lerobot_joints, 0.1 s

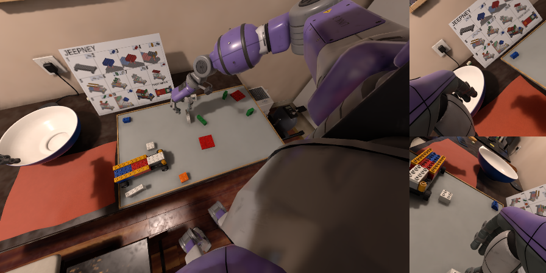R joints 105 60 -116 93 113 -26 -42, 489 -238 102, -1 0 -100, 56 83 -1, 28, tips 15 26 125, 23 68 125, 6 68 125, -10 40 66. L joints 97 73 -84 101 86 -46 -2, 515 309 221, 0 0 -100, -87 50 0, 96, tips 15 12 123, 21 -106 124, 4 -106 125, -13 -107 122. Torso joints 466. Base. Head -41 61. Camera 119 -43 586, 37 -32 -87, -66 -75 0
{"right_j1.pos": 105.2, "right_j2.pos": 60.1, "right_j3.pos": -116.2, "right_j4.pos": 93.1, "right_j5.pos": 112.7, "right_j6.pos": -26.4, "right_j7.pos": -42.4, "right_grip.pos": 29, "right_thumb_x.pos": 15.1, "right_thumb_y.pos": 25.6, "right_thumb_z.pos": 124.7, "right_index_x.pos": 23.4, "right_index_y.pos": 68.4, "right_index_z.pos": 125.4, "right_middle_x.pos": 6.4, "right_middle_y.pos": 68.2, "right_middle_z.pos": 125.4, "right_ring_x.pos": -10.0, "right_ring_y.pos": 40.3, "right_ring_z.pos": 66.3, "left_j1.pos": 96.6, "left_j2.pos": 73.3, "left_j3.pos": -83.8, "left_j4.pos": 101.4, "left_j5.pos": 85.5, "left_j6.pos": -45.9, "left_j7.pos": -2.5, "left_grip.pos": 100, "left_thumb_x.pos": 15.1, "left_thumb_y.pos": 12.0, "left_thumb_z.pos": 123.1, "left_index_x.pos": 21.1, "left_index_y.pos": -105.7, "left_index_z.pos": 124.2, "left_middle_x.pos": 4.0, "left_middle_y.pos": -106.2, "left_middle_z.pos": 125.3, "left_ring_x.pos": -12.5, "left_ring_y.pos": -106.9, "left_ring_z.pos": 121.6, "t1.pos": 466.0, "forward.pos": 0.0, "left.pos": 0.0, "turn_left.pos": 0.0, "pan.pos": -41.0, "tilt.pos": 61.0}

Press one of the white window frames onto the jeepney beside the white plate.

{"right_j1.pos": 99.4, "right_j2.pos": 60.1, "right_j3.pos": -109.7, "right_j4.pos": 87.0, "right_j5.pos": 121.0, "right_j6.pos": -31.7, "right_j7.pos": -57.4, "right_grip.pos": 29, "right_thumb_x.pos": 15.1, "right_thumb_y.pos": 25.5, "right_thumb_z.pos": 124.2, "right_index_x.pos": 23.4, "right_index_y.pos": 68.6, "right_index_z.pos": 125.5, "right_middle_x.pos": 6.0, "right_middle_y.pos": 68.4, "right_middle_z.pos": 125.4, "right_ring_x.pos": -10.0, "right_ring_y.pos": 40.3, "right_ring_z.pos": 66.6, "left_j1.pos": 96.6, "left_j2.pos": 73.3, "left_j3.pos": -83.8, "left_j4.pos": 101.4, "left_j5.pos": 85.6, "left_j6.pos": -45.9, "left_j7.pos": -2.5, "left_grip.pos": 100, "left_thumb_x.pos": 15.1, "left_thumb_y.pos": 12.0, "left_thumb_z.pos": 123.1, "left_index_x.pos": 21.1, "left_index_y.pos": -105.7, "left_index_z.pos": 124.2, "left_middle_x.pos": 4.0, "left_middle_y.pos": -106.2, "left_middle_z.pos": 125.3, "left_ring_x.pos": -12.5, "left_ring_y.pos": -106.9, "left_ring_z.pos": 121.6, "t1.pos": 466.0, "forward.pos": 0.1, "left.pos": 0.0, "turn_left.pos": 0.0, "pan.pos": -41.0, "tilt.pos": 61.0}
